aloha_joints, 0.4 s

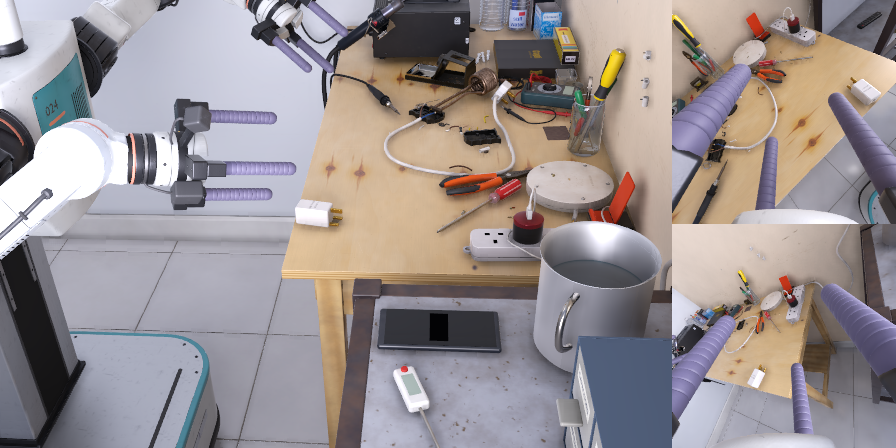R joints 146 103 60 139 66 48 -7, 551 -297 289, 88 42 -24, 47 -84 27, 103. L joints 139 87 61 137 68 51 10, 559 214 232, 74 -47 -47, -57 -82 -7, 94. Torso joints 538. Camera 757 -1209 790, -12 83 -55, 99 11 -5
[2.422, 1.510, 1.064, 2.397, 1.188, 0.886, 0.175, 0.81, 2.541, 1.803, 1.050, 2.422, 1.149, 0.838, -0.116, 0.89, 0.538]

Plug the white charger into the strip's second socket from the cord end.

[2.275, 1.205, 1.143, 2.443, 0.907, 1.051, 0.492, 0.78, 2.523, 1.679, 0.985, 2.457, 0.954, 0.772, 0.064, 0.89, 0.538]
